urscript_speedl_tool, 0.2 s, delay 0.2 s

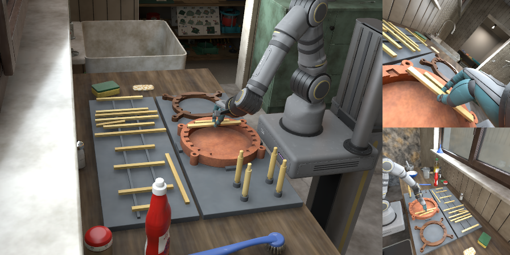R 127 713 1246, -21 96 19, -23 -24 94, 1, tips 13 29 105, 13 50 106, 5 35 56. Base. Camera 779, 3 51 86, 100 -6 0

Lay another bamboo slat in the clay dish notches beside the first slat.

speedl(in_tool([-0.002, -0.003, 0.009, 0.12, 0.00, 0.02]), a=5)
rq_move(255)
set_thumb([0.000, 0.000, 0.000])
set_index([0.000, 0.000, 0.000])
set_middle([0.000, 0.000, 0.000])
set_base([0.000, 0.000, 0.00])
